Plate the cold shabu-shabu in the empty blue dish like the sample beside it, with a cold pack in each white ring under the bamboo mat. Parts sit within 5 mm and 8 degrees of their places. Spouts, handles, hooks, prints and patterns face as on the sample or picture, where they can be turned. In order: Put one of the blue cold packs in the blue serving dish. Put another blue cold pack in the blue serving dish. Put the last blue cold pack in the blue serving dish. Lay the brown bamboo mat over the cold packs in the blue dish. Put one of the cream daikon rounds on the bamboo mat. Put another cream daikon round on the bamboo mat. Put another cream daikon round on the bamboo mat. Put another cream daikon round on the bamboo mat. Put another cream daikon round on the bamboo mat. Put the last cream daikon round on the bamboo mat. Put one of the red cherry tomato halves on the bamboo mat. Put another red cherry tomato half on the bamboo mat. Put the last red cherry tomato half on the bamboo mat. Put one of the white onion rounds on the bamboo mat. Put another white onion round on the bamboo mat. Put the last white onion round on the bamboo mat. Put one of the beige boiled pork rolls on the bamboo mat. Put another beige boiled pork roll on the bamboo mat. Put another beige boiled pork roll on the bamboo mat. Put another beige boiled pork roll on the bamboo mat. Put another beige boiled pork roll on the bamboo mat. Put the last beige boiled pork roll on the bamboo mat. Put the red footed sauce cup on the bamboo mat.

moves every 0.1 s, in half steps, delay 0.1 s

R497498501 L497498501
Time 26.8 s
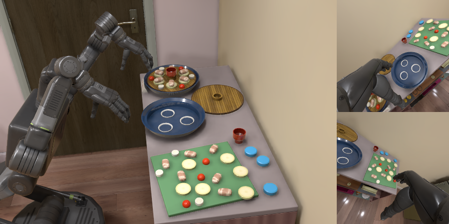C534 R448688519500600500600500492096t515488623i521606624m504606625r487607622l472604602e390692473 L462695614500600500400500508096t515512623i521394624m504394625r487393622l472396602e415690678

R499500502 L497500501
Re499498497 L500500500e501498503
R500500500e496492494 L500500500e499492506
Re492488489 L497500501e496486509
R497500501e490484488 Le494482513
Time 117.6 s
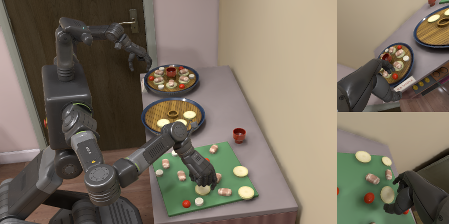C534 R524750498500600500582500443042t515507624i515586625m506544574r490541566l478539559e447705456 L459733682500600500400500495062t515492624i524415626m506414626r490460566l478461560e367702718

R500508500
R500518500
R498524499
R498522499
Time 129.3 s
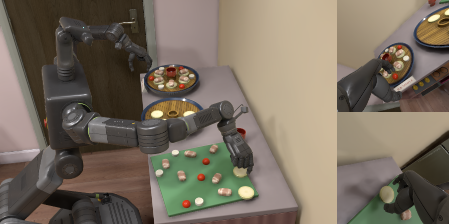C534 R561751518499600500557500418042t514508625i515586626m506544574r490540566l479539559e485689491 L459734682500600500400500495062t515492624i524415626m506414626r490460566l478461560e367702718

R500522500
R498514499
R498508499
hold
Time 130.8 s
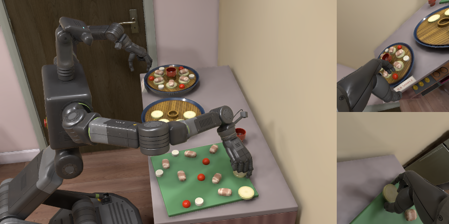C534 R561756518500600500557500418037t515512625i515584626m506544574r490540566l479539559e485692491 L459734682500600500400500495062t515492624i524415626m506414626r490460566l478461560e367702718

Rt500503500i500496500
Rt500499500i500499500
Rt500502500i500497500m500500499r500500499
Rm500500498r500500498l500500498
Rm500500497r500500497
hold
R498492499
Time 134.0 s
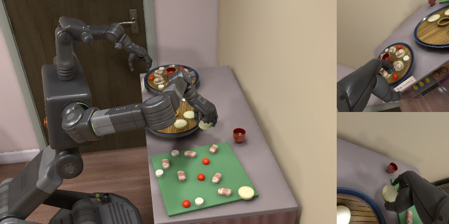C534 R530742581500600499595500468033t515514625i515581626m506544570r490541562l479539556e491679514 L459734682500600500400500495062t515492624i524415626m506414626r490460566l478461560e367702718

R451498594502472501500
R451498594502472501500e505492565
R451500594500472500500e502488572
R452502592500472500500e500494572
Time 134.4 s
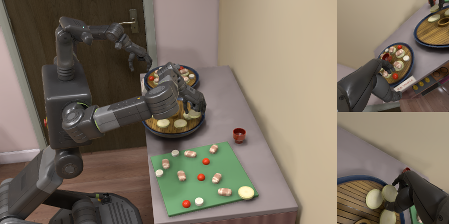C534 R521742599499600500599500485033t515514625i515581626m506544570r490541562l479539556e492678524 L459734682500600500400500495062t515492624i524415626m506414626r490460566l478461560e367702718

R454508589503474499500e503508566
R457524577502476501500e504518560
R472526555502484501500
R483530530500490500500
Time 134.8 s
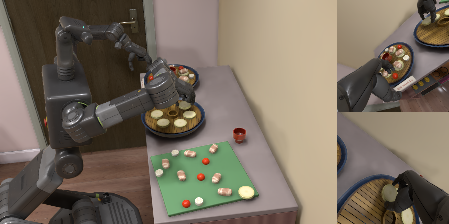C534 R511746619499600500600501506033t515514625i515581626m506544570r490541562l479539556e492680541 L459734682500600500400500495062t515492624i524415626m506414626r490460566l478461560e368702718

R492522512
R497514501
hold
hold
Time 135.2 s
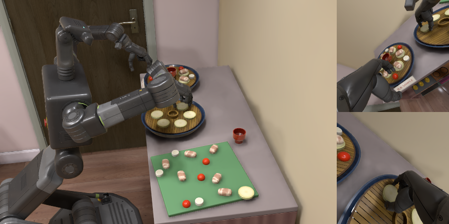C534 R510750622500600500600501509033t515514625i515581626m506544570r490541562l479539556e493682543 L459734682500600500400500495062t515492624i524415626m506414626r490460566l478461560e368702718

hold
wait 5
R500498496
hold
hold
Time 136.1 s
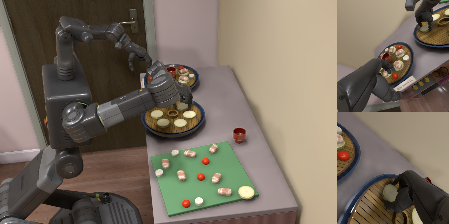C534 R510751622500600500600500509033t515514625i515581626m506544570r490541562l479539556e493682542 L459734682500600500400500495062t515492624i524415626m506414626r490460566l478461560e368702718

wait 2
Rt500499500i500501500m500500502r500499502l500500501
Rt500495500i500504500m500500503r500499503l500500502
Rt500494500i500505500m500500504
Ri500504500m500500502r500500502l500500502
hold
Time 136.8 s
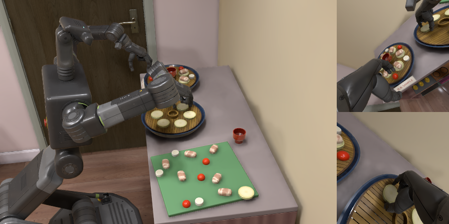C534 R510751622500600500600500509041t514508625i515585626m506544574r491540565l479539559e493682542 L459734682500600500400500495062t515492624i524415626m506414626r490460566l478461560e368702718

R498490495
R501474489
R512462468500504500500
R523458436500508500500
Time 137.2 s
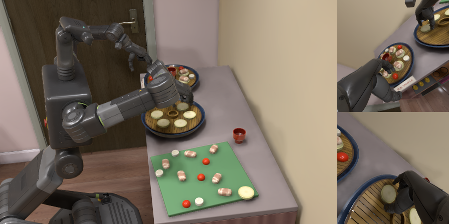C534 R510747620500600500600500508042t514508625i515586626m506544574r491540566l479539559e492681541 L459734682500600500400500495062t515492624i524415626m506414626r490460566l478461560e368702718

R534466410500510500500
R540480397502510501500
R542492394500512500500
R540496393500512500500
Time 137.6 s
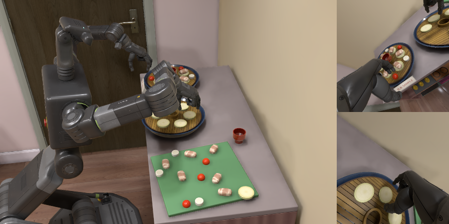C534 R519742599499600500600501500042t514508625i515586626m506544574r491540566l479539559e492679520 L459734682500600500400500495062t515492624i524415626m506414626r490460566l478461560e368702718

R539496394500512500500e482506411
R539498394500512500500e477506412
R541498395498512499500e476510423
R543500392498514499500e471514419
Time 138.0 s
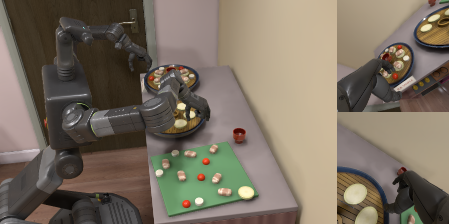C534 R528742577500600500600500491042t514508625i515586626m506544574r491540566l479539559e487681502 L459734682500600500400500495062t515492624i524415626m506414626r490460566l478461560e367702718

R543498392500514500500
R540498393500512500500
R539498394500512500500
R539498394500512500500
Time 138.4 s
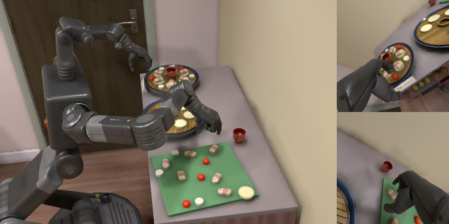C534 R537742555499600500598501482042t514508625i515586626m506544574r491540566l479539559e480685486 L459734682500600500400500495062t515492624i524415626m506414626r490460566l478461560e367702718

R543498392498512499500
R542498394498512499500e464516451
R541498395500512500500e467514459
R540498393500512500500e468516462
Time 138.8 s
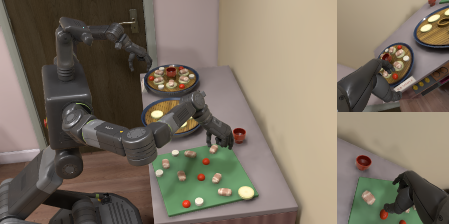C534 R545742535499600500597501475042t514508625i515586626m506544574r491540566l479539559e475688478 L459734682500600500400500495062t515492624i524415626m506414626r490460566l478461560e367702718

R539498394500512500500e475520470
R541496395499514497500e479514476
R540502397499514497500
R541506395498512499500
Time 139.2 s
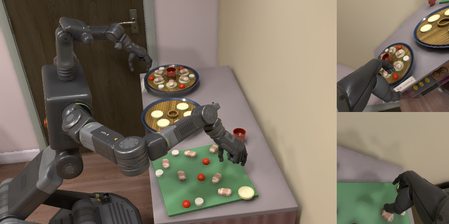C534 R555742510500600500594500465042t514508625i515586626m506544574r491540566l479539559e468692470 L459733682500600500400500495062t515492624i524415626m506414626r490460566l478461560e367702718

R538516402500510500500
R531524419500510500500
R520530443498508499500
R510530471
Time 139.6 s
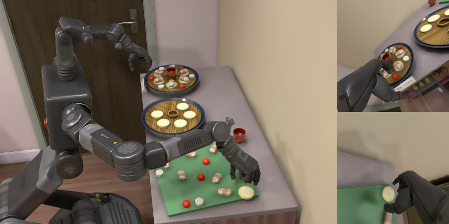C534 R562747493499600500591501458042t514508625i515586626m506544574r491540566l479539559e468696469 L459733681500600500400500495062t515492624i524415626m506414626r490460566l478461560e367702718

R503520490
hold
hold
R499498502
hold
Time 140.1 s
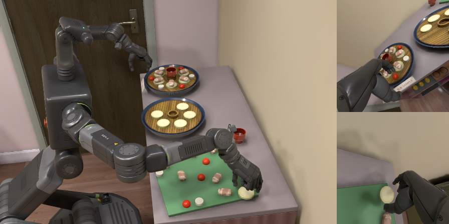C534 R562750492500600500591500458042t514508625i515586626m506544574r491540566l479539559e468697469 L459733682500600500400500495062t515492624i524415626m506414626r490460566l478461560e367702718

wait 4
R496496503
hold
hold
R499498502
hold
hold
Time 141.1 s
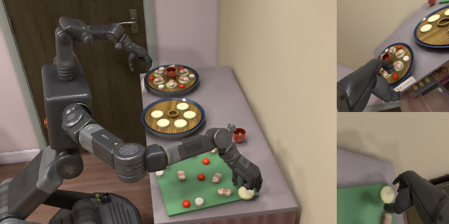C534 R562750492500600500591500458042t514508625i515586626m506544574r491540566l479539559e468696469 L459733682500600500400500495062t515492624i524415626m506414626r490460566l478461560e367702718

R498508499
R498518499
R498524499
R498522499
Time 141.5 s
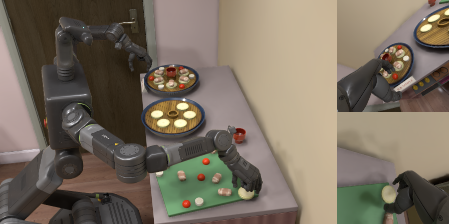C534 R562753492499600500591500458042t514508625i515586626m506544574r491540566l479539559e468697469 L459733682500600500400500495062t515492624i524415626m506414626r490460566l478461560e367702718

R498514499501500498500
R498508499
hold
R499500502
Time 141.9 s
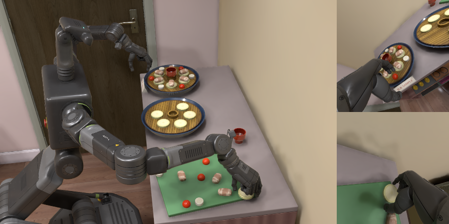C534 R562756492500600500591500458042t515508625i515586626m506544574r491540566l479539559e468698469 L459733682500600500400500495062t515492624i524415626m506414626r490460566l478461560e367702718

hold
Rt501500500
hold
Rt501504500i500497500
hold
Ri500497500
Ri500496500
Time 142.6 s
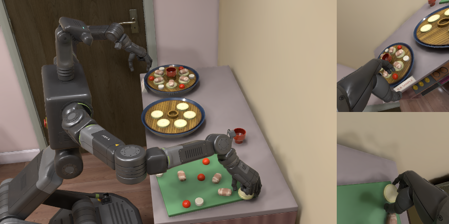C534 R562756492500600500591500458039t514509625i515583626m506544574r491540566l479539559e468698469 L459733682500600500400500495062t515492624i524415626m506414626r490460566l478461560e367702718

Rt501504500
Ri500497500
hold
Rt500504500
Rt501502500i501496500
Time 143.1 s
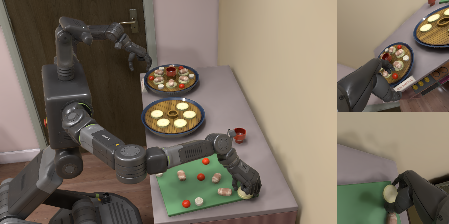C534 R562756492500600500591500458036t515511625i515580626m506544574r491540566l479539559e468698469 L459733682500600500400500495062t515492624i524415626m506414626r490460566l478461560e367702718

Rm500500498r500500498l500500499
Rt500503500m500500497l500500498
Rt500503500r500500497
R500492500i500496499m500500498l500500498
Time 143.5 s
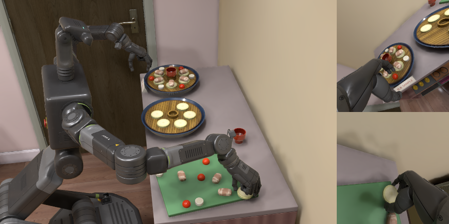C534 R562756492500600500591500458036t515510625i515579626m506544572r491540564l479539558e468698469 L459733682500600500400500495062t515492624i524415626m506414626r490460566l478461560e367702718

R500478500
R500466500t500503500e500486500
R497466501
R497474501
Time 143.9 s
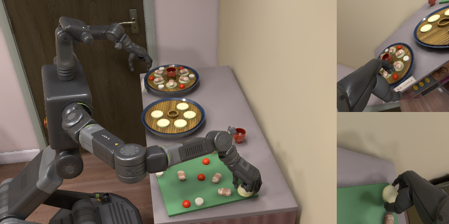C534 R562751492500600500591500458034t515511625i515577625m506544571r491540563l478539556e468696469 L459733682500600500400500495062t515492624i524415626m506414626r490460566l478461560e367701718

hold
hold
hold
hold
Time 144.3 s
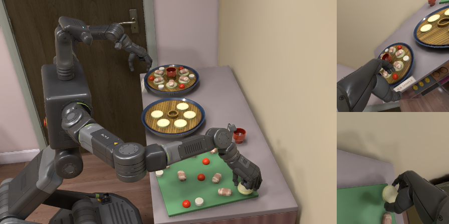C534 R562750492500600500591500458034t515511625i515577625m506544571r491540563l478539556e468696469 L459734682500600500400500495062t515492624i524415626m506414626r490460566l478461560e367701718

hold
R496482504
R491466513500498500500
R477460542500492500500
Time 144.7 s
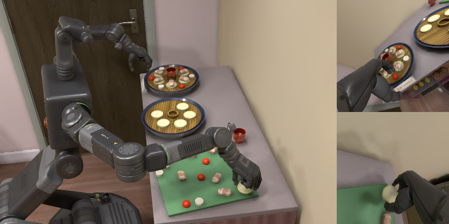C534 R562748493500600500591500458034t515511625i515577625m506544571r491540563l478539556e467696469 L459733682500600500400500495062t515492624i524415626m506414626r490460566l478461560e367701718

R462466568499488502500
R452478588500486500500
R449490593500484500500
R447498597500484500500e504490506
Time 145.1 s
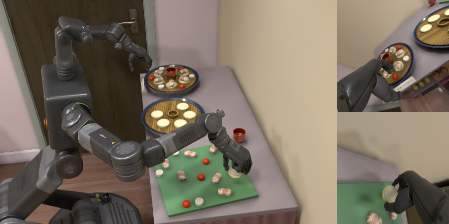C534 R553742510500600500595500468034t515511625i515577625m506544571r491540563l478539556e466694468 L459733682500600500400500495062t515492624i524415626m506414626r490460566l478461560e367701718

R448498599500484500500e513482515
R447498597501484503500
R447498597501482503500
R447498597502482501500
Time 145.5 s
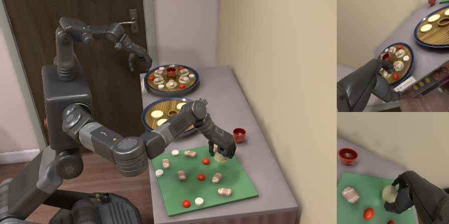C534 R543742528500600500597500477034t515511625i515577625m506544571r491540563l478539556e468692471 L459733682500600500400500495062t515492624i524415626m506414626r490460566l478461560e368702718

R447498597500484500500
R447498597500484500500e529474537
R448498595502484501500e530470544
R447498597502482501500
